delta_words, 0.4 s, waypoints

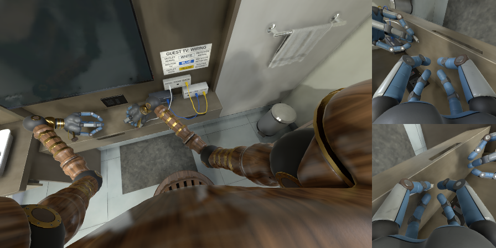R -373 831 451, -69 72 3, -48 -49 73, 32, tips 0 -25 179, 25 0 179, 0 26 179, -25 0 179. L -558 803 406, 62 70 35, -9 50 -86, 31, tips 0 26 179, 25 0 179, 0 -25 179, -26 0 179. Base. Camera 870, 0 89 45, 100 0 0

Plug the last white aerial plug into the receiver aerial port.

R left 5 down 12 near 1 tipaway 0 close 10t500506500i494500500m500494500r506500500 L right 0 open 1t500500500i500500500m500500500r500500500 B500500500
